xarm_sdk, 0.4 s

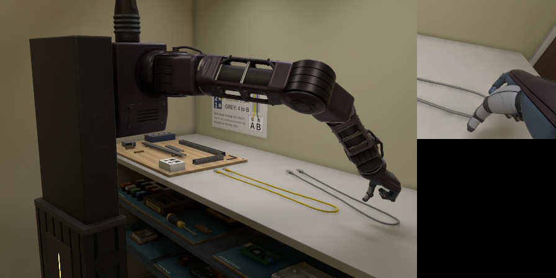R 498 -466 916, 24 32 -92, 80 -60 0, 30, tips 17 10 104, 13 69 93, 5 37 63, -8 33 55, -18 33 50. Base. Camera -538 -911 1287, 68 71 -20, 72 -69 0
arm.set_servo_cartesian([497.7, -465.6, 916.1, -179.8, -23.3, 52.8])
arm.set_gripper_position(316)
arm.move_thumb(17.0, 10.3, 103.6)
arm.move_index(12.9, 68.9, 92.9)
arm.move_middle(5.3, 36.9, 62.8)
arm.move_ring(-8.3, 33.5, 55.4)
arm.move_little(-17.9, 32.9, 50.0)
base.move(0.0, 0.0, 0.0)

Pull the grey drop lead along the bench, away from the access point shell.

arm.set_servo_cartesian([502.3, -462.5, 905.0, -180.0, -22.4, 53.8])
arm.set_gripper_position(281)
arm.move_thumb(13.1, 11.4, 91.1)
arm.move_index(13.7, 58.8, 91.4)
arm.move_middle(5.3, 36.9, 62.7)
arm.move_ring(-8.3, 33.5, 55.2)
arm.move_little(-17.5, 32.6, 49.7)
